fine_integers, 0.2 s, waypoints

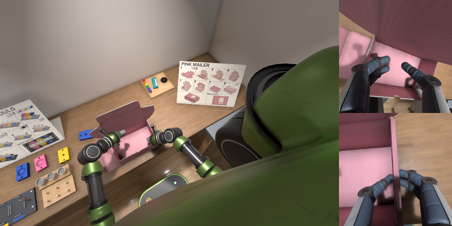R 426 -122 40, 53 -2 -85, -4 -100 0, 7, tips 0 -11 147, 12 13 145, -12 13 144. L 477 55 133, 37 -20 -91, 18 -94 28, 24, tips 0 21 145, 12 -20 147, -12 -20 147. Base. Camera 87 -34 914, 42 -26 -87, -52 -85 0
42553,-12184,3988,30044,-530,8656,742,0,-1133,14700,1151,1331,14452,-1152,1307,14402,47728,5493,13271,28261,3419,5176,2399,0,2138,14516,1151,-1979,14687,-1151,-1963,14687,0,0,0

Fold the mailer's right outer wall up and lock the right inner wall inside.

42631,-12185,3752,30071,-576,8654,13,0,2044,12899,1152,-712,13567,-1151,-588,13560,47822,2064,13640,26955,5371,3784,2363,0,2093,14487,1151,-1991,14682,-1151,-2027,14621,3,-8,1
